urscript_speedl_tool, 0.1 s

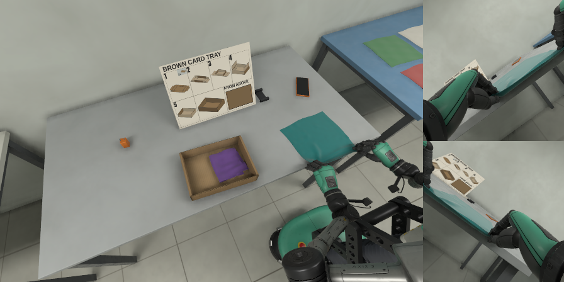R 614 790 417, -37 71 60, -39 -71 59, 0, tips 15 41 126, 20 51 126, 7 49 126, -13 47 122, -27 49 110. L 411 787 337, -10 71 70, 11 71 -70, 0, tips 14 -39 125, 21 -51 126, 3 -48 125, -12 -47 122, -28 -49 109. Base. Camera 1601, -3 86 51, 100 4 0

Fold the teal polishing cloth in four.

speedl(in_tool([-0.003, 0.047, -0.022, 0.00, 0.00, 0.00]), a=5) # right
rq_move(255) # right
set_thumb([0.000, 0.000, 0.000]) # right
set_index([0.000, 0.000, 0.000]) # right
set_middle([0.000, 0.000, 0.000]) # right
set_ring([0.000, 0.000, 0.000]) # right
set_little([0.000, 0.000, 0.000]) # right
speedl(in_tool([-0.001, -0.042, -0.028, -0.09, 0.01, -0.01]), a=5) # left
rq_move(255) # left
set_thumb([0.000, 0.000, 0.000]) # left
set_index([0.000, 0.000, 0.000]) # left
set_middle([0.000, 0.000, 0.000]) # left
set_ring([0.000, 0.000, 0.000]) # left
set_little([0.000, 0.000, 0.000]) # left
set_base([0.000, 0.000, 0.00])
